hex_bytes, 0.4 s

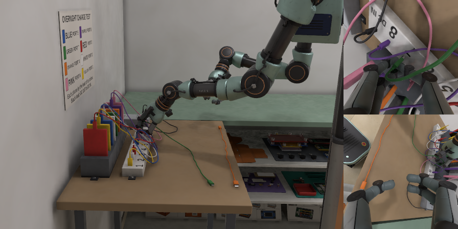R 171 400 1628, -35 78 -51, -78 -55 -30, 22, tips 0 -20 130, 12 19 131, -12 19 130. L -121 482 1454, -57 77 28, 40 56 -73, 0, tips 0 2 141, 12 -12 148, -12 6 142. Base. Camera 1398, 0 27 96, 100 -1 0

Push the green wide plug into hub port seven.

800800800800800800D368008008008008008008008008007EE7D87F1800800800FF1800800800800800800800800800800800800
